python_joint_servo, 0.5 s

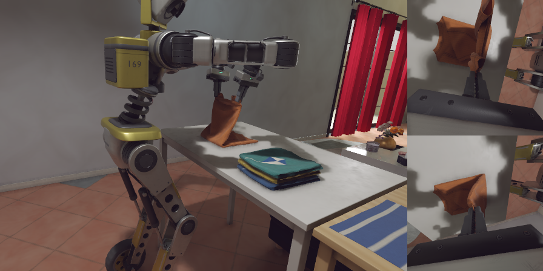R joints 92 39 -89 103 -74 81 -26, 410 -91 977, -13 26 -96, -99 0 14, 4. L joints 75 33 -67 99 -86 97 -28, 418 79 976, -15 -24 -96, -99 8 14, 4. Torso joints 406. Base. Camera -388 -944 1130, 56 78 -28, 82 -57 6
right.servo_j([1.604, 0.686, -1.557, 1.801, -1.300, 1.420, -0.453])
right.gripper.move(0.004)
left.servo_j([1.308, 0.569, -1.174, 1.730, -1.503, 1.695, -0.487])
left.gripper.move(0.004)
torso.move(0.406)
base.move(0.000, 0.000, 0.000)

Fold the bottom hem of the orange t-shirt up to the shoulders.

right.servo_j([1.546, 0.623, -1.574, 1.626, -1.317, 1.413, -0.573])
right.gripper.move(0.006)
left.servo_j([1.291, 0.500, -1.207, 1.539, -1.544, 1.673, -0.616])
left.gripper.move(0.006)
